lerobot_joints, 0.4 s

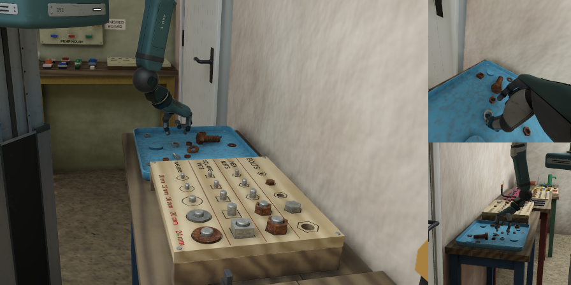R joints -62 81 112 -54 32, 237 402 61, -21 28 -94, 80 60 0, 26, tips 15 18 124, 15 75 125, 6 44 74. Torso joints 906. Base. Camera 817 -826 486, -32 89 -32, 93 36 5
{"j1.pos": -62.2, "j2.pos": 81.2, "j3.pos": 111.7, "j4.pos": -54.5, "j5.pos": 32.1, "grip.pos": 27, "thumb_x.pos": 14.8, "thumb_y.pos": 18.4, "thumb_z.pos": 124.4, "index_x.pos": 15.1, "index_y.pos": 75.4, "index_z.pos": 125.3, "middle_x.pos": 6.5, "middle_y.pos": 43.7, "middle_z.pos": 73.8, "t1.pos": 905.9, "forward.pos": 0.0, "left.pos": 0.0, "turn_left.pos": 0.0}

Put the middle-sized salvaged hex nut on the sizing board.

{"j1.pos": -63.1, "j2.pos": 84.2, "j3.pos": 108.5, "j4.pos": -54.2, "j5.pos": 32.4, "grip.pos": 27, "thumb_x.pos": 14.8, "thumb_y.pos": 18.1, "thumb_z.pos": 124.4, "index_x.pos": 15.1, "index_y.pos": 75.1, "index_z.pos": 125.2, "middle_x.pos": 6.5, "middle_y.pos": 43.5, "middle_z.pos": 73.4, "t1.pos": 906.0, "forward.pos": 0.2, "left.pos": 0.0, "turn_left.pos": 0.0}
